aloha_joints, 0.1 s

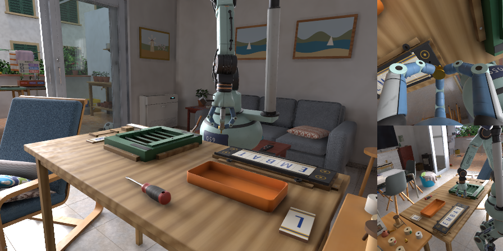R joints -30 6 141 -12 26 -171, 240 148 105, 1 -1 -100, -85 -53 0, 19, tips 0 -19 132, 15 8 132, -15 8 132. Torso joints 253. Base. Camera 1058 636 319, -76 -61 -21, -63 78 3
[-0.530, 0.099, 2.458, -0.212, 0.455, -2.985, 0.14, 0.000, -0.019, 0.132, 0.015, 0.008, 0.132, -0.015, 0.008, 0.132, 0.253, 0.000, 0.000, 0.000]

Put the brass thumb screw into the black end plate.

[-0.603, 0.213, 2.436, -0.229, 0.369, -3.021, 0.03, 0.000, -0.014, 0.129, 0.007, 0.003, 0.127, -0.007, 0.004, 0.127, 0.253, 0.000, 0.000, 0.000]
